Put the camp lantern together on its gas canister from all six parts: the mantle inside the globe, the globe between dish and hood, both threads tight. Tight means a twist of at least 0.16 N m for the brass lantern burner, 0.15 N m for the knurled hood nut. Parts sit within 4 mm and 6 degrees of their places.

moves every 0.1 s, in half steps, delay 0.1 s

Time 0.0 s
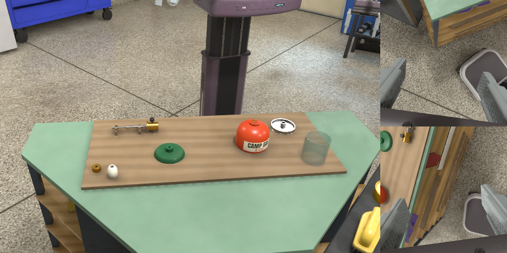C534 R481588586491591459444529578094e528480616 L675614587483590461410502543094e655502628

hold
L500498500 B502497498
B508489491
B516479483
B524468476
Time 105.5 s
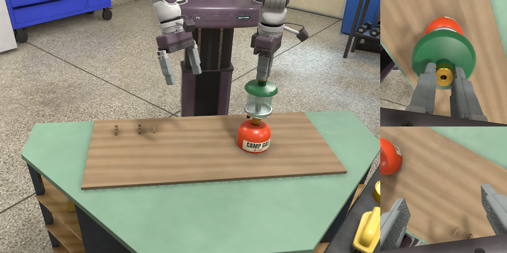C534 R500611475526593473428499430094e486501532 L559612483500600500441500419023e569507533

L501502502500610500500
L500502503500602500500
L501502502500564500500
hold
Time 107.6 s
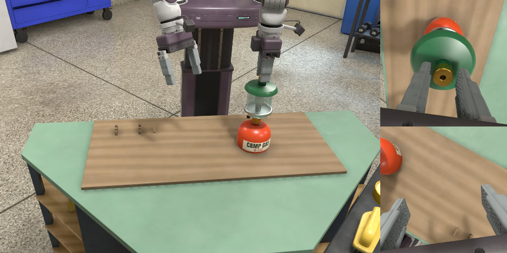C534 R501611475526593473428499430094e487501532 L559612483500600500516500401035e569507533

L501498504500390500500
L503498503500390500500
L501498502500390500500
L500498503499390498500
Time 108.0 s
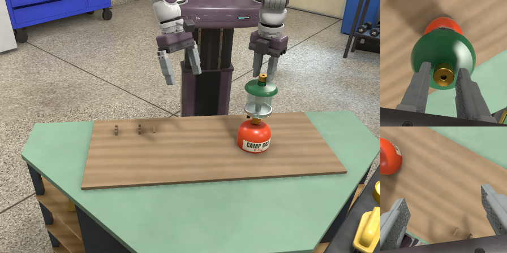C534 R500611475526593473428500430094e487501532 L559612483500600500589500454035e569507533

L500498503499390498500
L500498503498390501500
L503498503498390501500
L503498503500390500500
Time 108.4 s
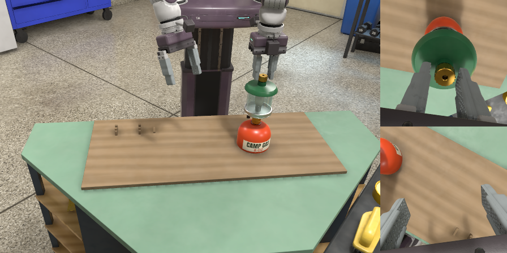C534 R500611475526593473428500430094e487501532 L559612483500600500594500534035e569507533

L501498502500390500500
L500498503500390500500
L500498503499390498500
L500498503499390498500
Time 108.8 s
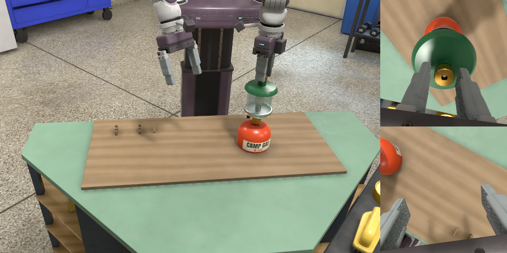C534 R501611475526593473428500430094e487501532 L559612483500600500547500588035e569507533

L501498504500390500500
L503498503498390501500
L501498502499390498500
L501498502499390498500
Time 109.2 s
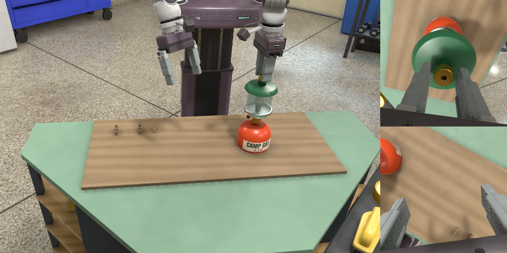C534 R500611475526593473428500430094e487501532 L559612483500600500467500594035e569507533

L500498503499390498500
L500498503500406500466
L501498502500482500500
L501498502498564501500
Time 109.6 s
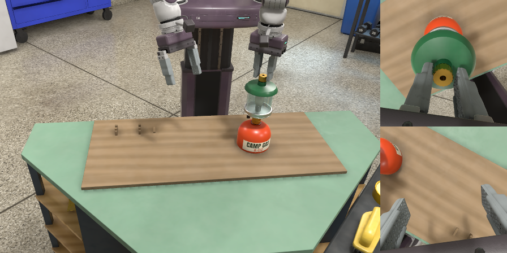C534 R500611475526593473428500430094e487501532 L559612483500600500414500551023e569507533

L500500503498604501500
L500500503500612500500
L501502502500610500500
L501502502500610500500
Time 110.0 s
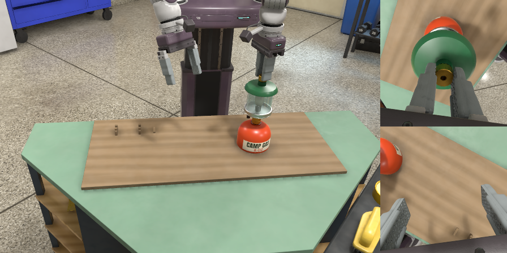C534 R501611475526593473428499430094e487501532 L559612483500600500472500596023e569507533

L501502502500610500500
L501502502501610502500
L501502502501610502500
L501502502500610500500
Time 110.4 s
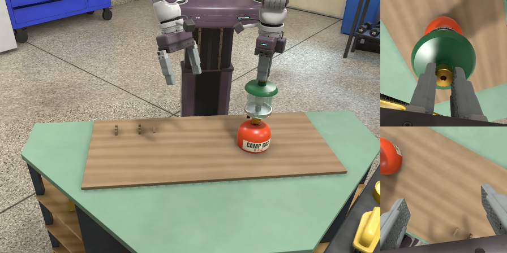C534 R501611475526593473428499430094e487501532 L559612483500600500560500580023e569507533

L501502502500610500500
L501502502500610500500
L501502502500610500500
L501502502500610500500
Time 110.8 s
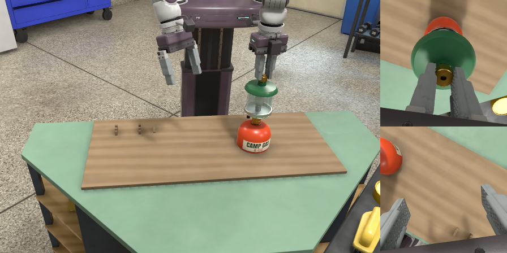C534 R501611475526593473428499430094e487501532 L559612483500600499600500510023e569507533

L501502502500610500500
L500502500502610499500
L498502501502610499500
L500502503500610500500
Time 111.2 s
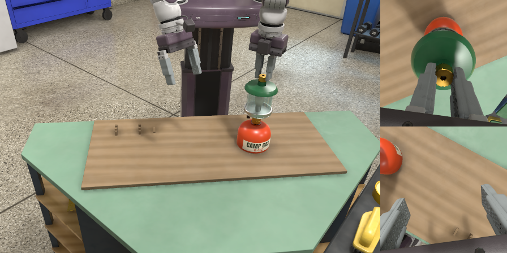C534 R501611475526593473428499430094e487501532 L559612483500600500581500441023e569507533

L500502503501610502500
L501502502501610502500
L500502503500610500500
L500502503500610500500
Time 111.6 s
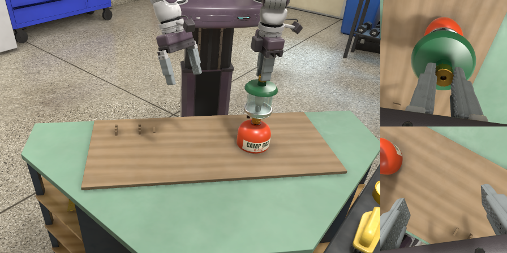C534 R501611475526593473428499430094e487501532 L559612483500600500511500401023e569508533

Re500502500 L500502503500610500500e498498491
L500502503500610500500
L500502503500610500500
L500502503501610502500
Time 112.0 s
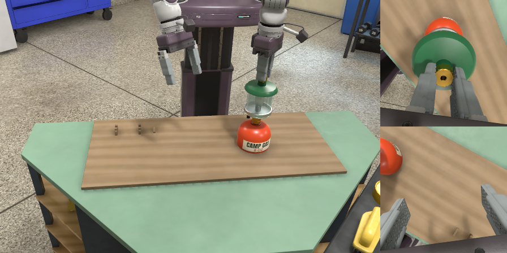C534 R501611475526593473428499430094e487501532 L559612483500600499427500432023e569507533

L500502503501610502500
L500502503500604500500
L500502503500564500500
L500502503500522500500
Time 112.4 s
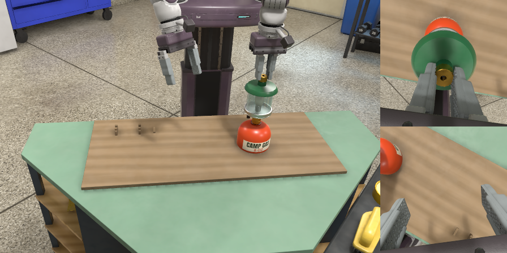C534 R501611475526593473428499430094e486501532 L559612483500600500400500492023e569507533

hold
hold
L500498503500500500500
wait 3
L500500503500452500512
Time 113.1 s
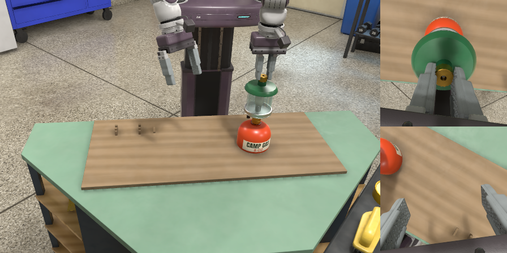C534 R501611475526593473428499430094e486501532 L559612483500600500400500496023e569507533

L500502503500406500500
L500502503500392500500
L501500502500390500500
L503498503500390500500
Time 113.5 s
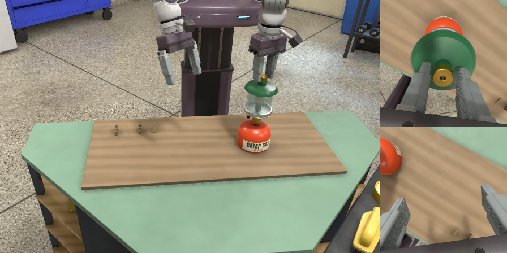C534 R500611475526593473428500430094e486501532 L559613483500600500423500437035e569507532

L501498504499390498500
L500498503499390498500
L500498503500390500500
L501498502500390500500
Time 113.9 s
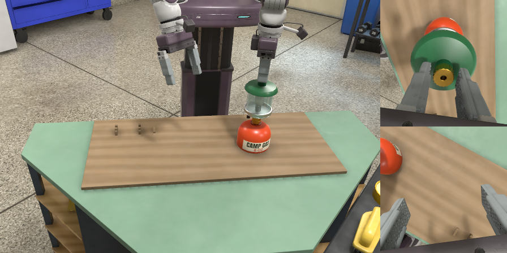C534 R501611475526593473428499430094e486501532 L559613483500600499485500401035e569507533

L501498502500390500500
L503498503500390500500
L501498504500390500500
L500498503500390500500
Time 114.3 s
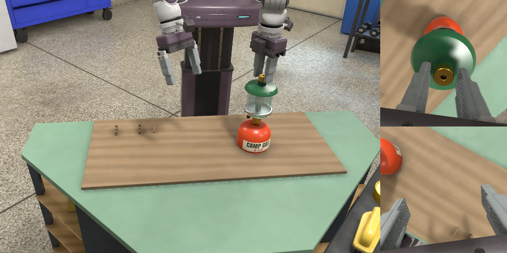C534 R500611475526593473428500430094e487501532 L559613483500600500563500422035e569507533

L500498503499390498500
L501498502499392498500
L501498502500390500500
L501498502500390500500
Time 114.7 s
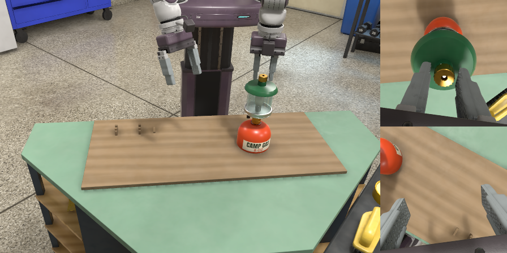C534 R500611475526593473428499430094e487501532 L559613483501600500600499493035e569507533

L501498504500390500500
L501498504498390501500
L501496502497390500500
L500498503499390498500
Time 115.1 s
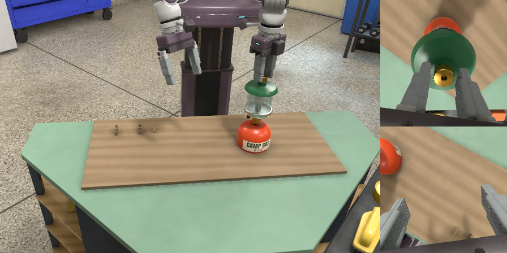C534 R501611475526593473428500430094e487501532 L559612483500600500565500576035e569507533

L500498503500390500500
L501498502500392500500
L501498502500390500500
L500498503499390498500
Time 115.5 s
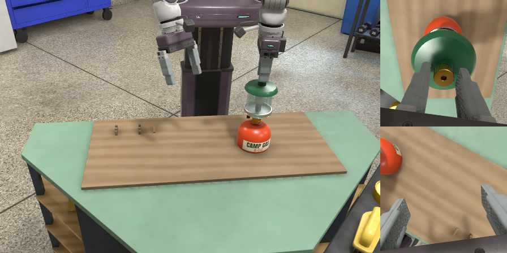C534 R500611475526593473428500430094e487501532 L559612483500600500488500599035e569507533

L500498503499390498500
L500498503497390500500
L503498503497406500466
L503498503500482500500
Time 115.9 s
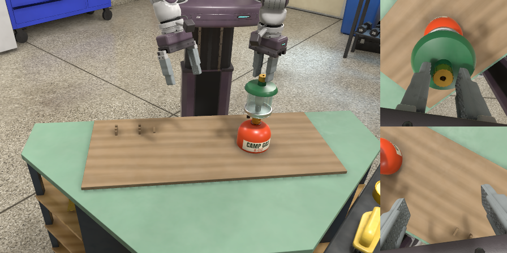C534 R500611475526593473428500430094e486501532 L559612483500600499419500559032e569507533

L501500502500566500500
L500500503500604500500
L501500504500610500500
L501502502501610502500
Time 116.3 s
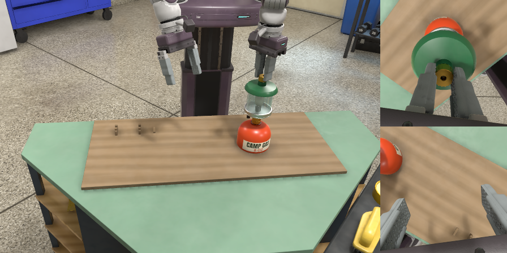C534 R500611475526593473428499430094e486501532 L559612483500600499453501588023e569507533

L501502502503610500500
L501502502500610500500
L501502502500612500500
L501502502500610500500
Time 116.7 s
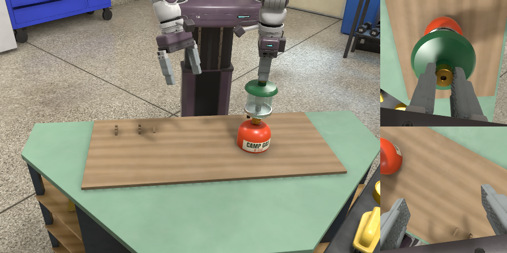C534 R500611475526593473428499430094e487501532 L559612483500600500523500597023e569507533

L501502502500610500500
L501502502501610502500
L501502502501610502500
L501502502500610500500
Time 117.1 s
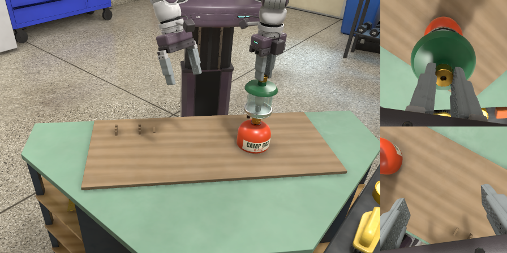C534 R501611475526593473428499430094e487501532 L559612483500600500592500539023e569507533

L500502500500610500500
L500502500500610500500
L500502500500610500500
L500502500500610500500
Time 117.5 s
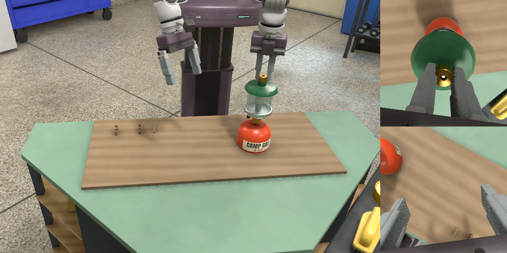C534 R501611475526593473428499430094e487501532 L559612483500600500595500468023e569508533

L498502501500610500500
L500504503500610500500
L500504503500612500500
L500504503501610502500
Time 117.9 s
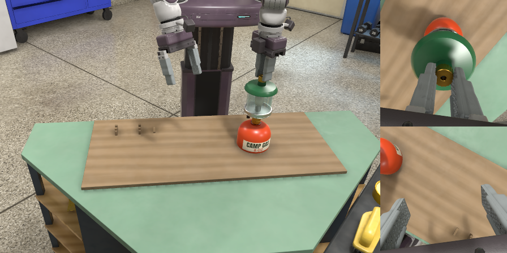C534 R501611475526593473428499430094e487501532 L559612483500600500540500408023e569508533

L498502501501610502500
L498502501500610500500
L500502503500610500500
L500502503501610502500
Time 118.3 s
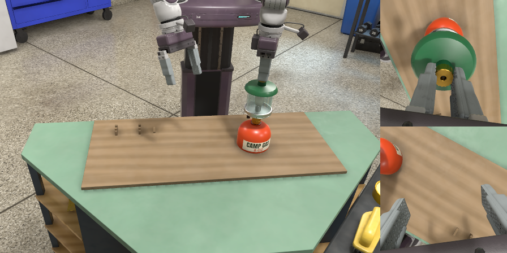C534 R501611475526593473428499430094e487501532 L559612483500600500459500409023e569508533

L500502503501610502500
L500502503500610500500
L498502504500602500500
L500502503500564500500
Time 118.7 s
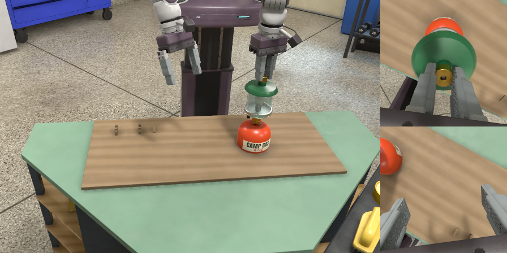C534 R501611475526593473428499430094e486501532 L559612483500600500405500468023e569508533

L500502503501524502500
hold
hold
L500498503500500500500
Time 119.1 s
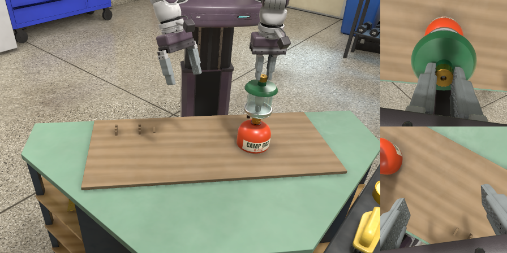C534 R501611475526593473428500430094e487501532 L559612483500600500400500497023e569508533

hold
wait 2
L500500503500452500512
L500502503500406500500
L500502503499390498500
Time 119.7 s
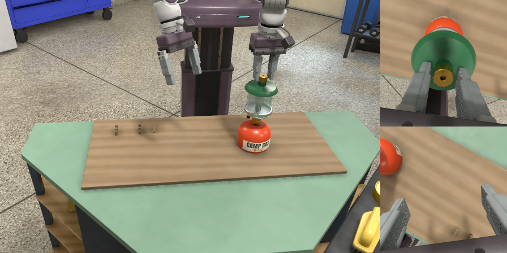C534 R501611475526593473428499430094e487501532 L559613483500600500404500473035e569508533

L500500503499390498500
L503498503500390500500
L503496503500390500500
L501496502499390498500
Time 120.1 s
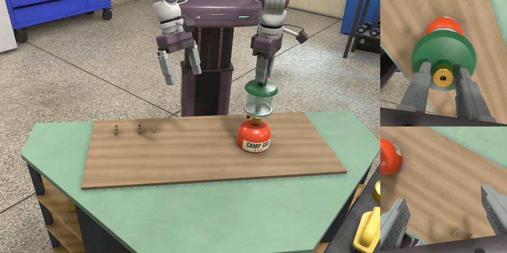C534 R500611475526593473428500430094e486501532 L559613483500600500455500411035e569508533

L500498503499390498500
L500498503500390500500
L500498503500390500500
L501498502499390498500
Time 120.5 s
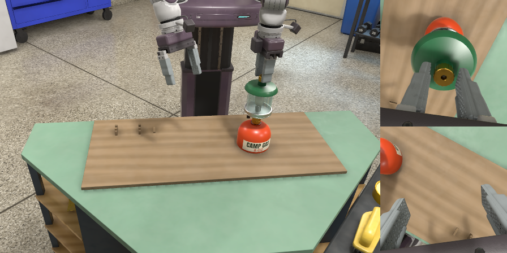C534 R500611475526593473428500430094e486501532 L559613483500600500545500411035e569508533

L501498502499390498500
L501498502498390501500
L501498504498390501500
L501498504500390500500
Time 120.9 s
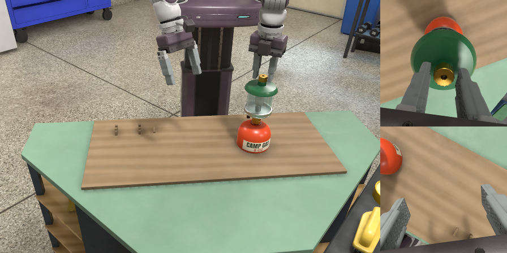C534 R500611475526593473428500430094e487501532 L559613483500600499596500473035e569508533

L500498503500390500500
L501498502500390500500
L501498502500390500500
L501498502500390500500
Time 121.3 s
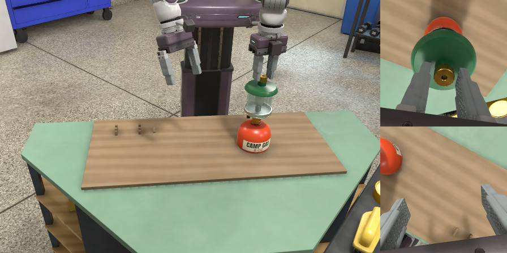C534 R500611475526593473428500430094e487501532 L559613483500600500585500553035e569508533

L500498503499390498500
L501498504499390498500
L501498504499390498500
L501498502500390500500
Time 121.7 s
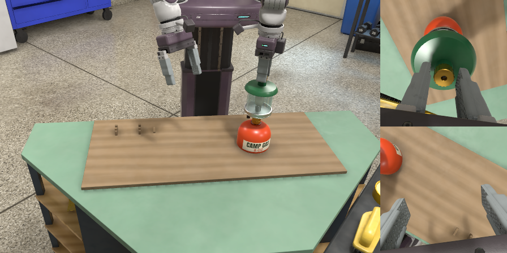C534 R500611475526593473428500430094e487501532 L559612483501600500518500598035e569508533

L501498502498390501500
L501500502497390500500
L501498504499390498500
L501498504500390500500
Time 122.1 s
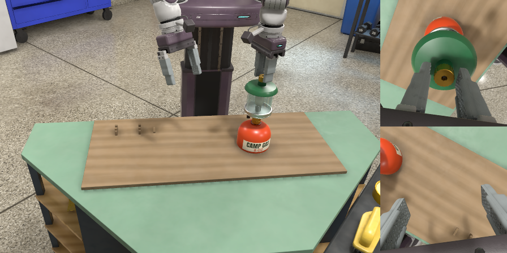C534 R501611475526593473428500430094e487501532 L559613483500600500440500580035e569508533

L500498503500404500466
L500498503500480500500
L500498503500564500500
L500500503500602500500
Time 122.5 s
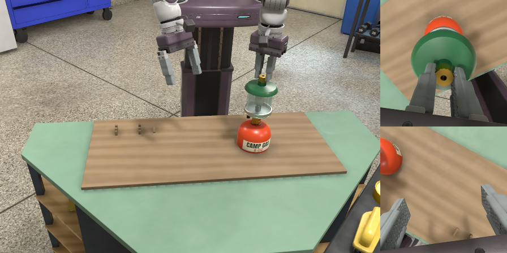C534 R501611475526593473428499430094e487501532 L559612483500600500421500561023e569508533

L500500503500610500500
L501502502500610500500
L501502502501608502500
L501502502501608502500
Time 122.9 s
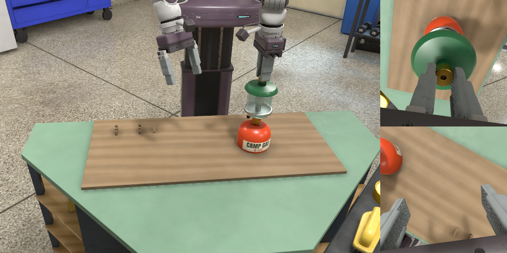C534 R501611475526593473428499430094e487501532 L559612483500600500501500600023e569508533

L500502503501608502500
L500502503501608502500
L501502502501608502500
L501502502501608502500
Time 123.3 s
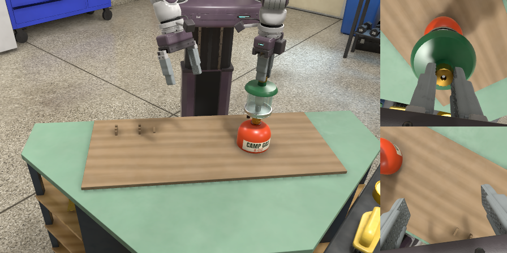C534 R501611475526593473428499430094e487501532 L559613483500600500573500568023e569508533

L500502503500608500500
L500502503500608500500
L501502502500608500500
L501502502501608502500
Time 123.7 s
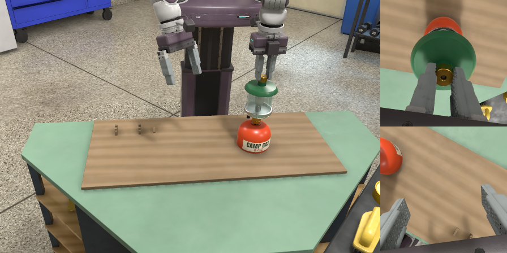C534 R501611475526593473428499430094e487501532 L559613483500600499600500493023e569508534

L500502503500608500500
L500502503500610500500
L501502502500604500500
L501502502500578500500
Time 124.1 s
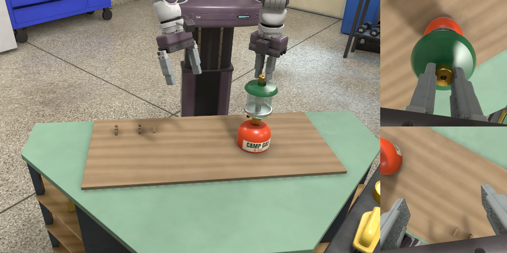C534 R501611475526593473428499430094e486501532 L559613483500600500571500430023e569508534

L500502503500552500500
L501498502500498500500
hold
hold
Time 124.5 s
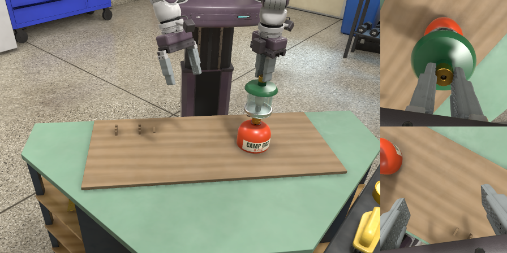C534 R500611475526593473428500430094e486501532 L559613483500600500555500417023e569508533

hold
hold
L500500503500510500500
L500500503500520500500
L503500503500526500500
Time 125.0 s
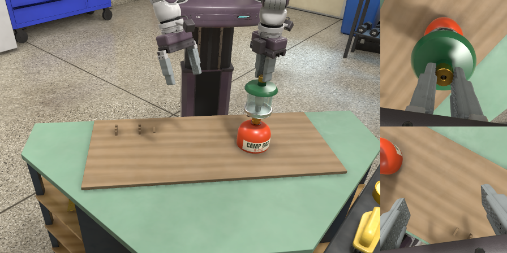C534 R500611475526593473428499430094e486501532 L559613483500600500552500414023e569508533

L503502503500526500500
L500502503500516500500
hold
hold
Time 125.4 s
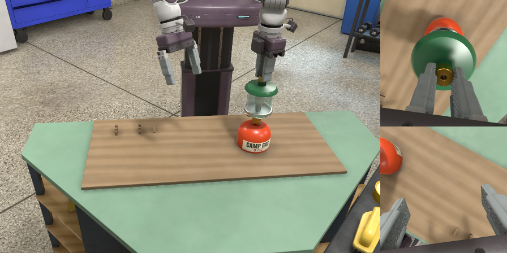C534 R500611475526593473428499430094e486501532 L559613483500600500540500408023e569508533

hold
hold
L500498503500500500500
hold
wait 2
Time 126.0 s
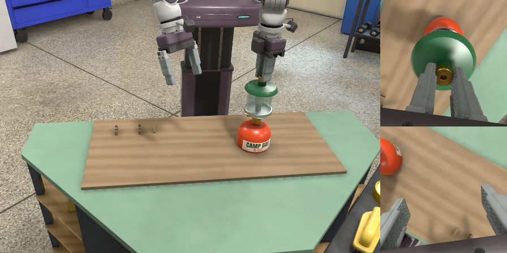C534 R501611475526593473428500430094e487501532 L559613483500600500540500408023e569508534

L500498503500500500528
hold
hold
hold
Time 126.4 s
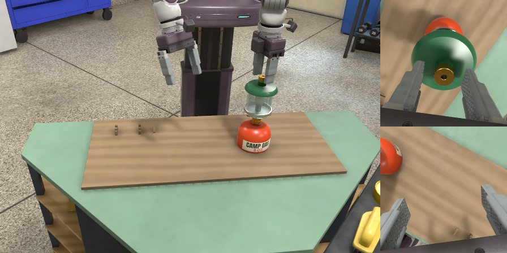C534 R500611475526593473428500430094e486501532 L559613483500600500540500408051e569508534

L501490502
L503470503498502501500
L508450509496502501540
L521438527492500499540
L535440546484500500532
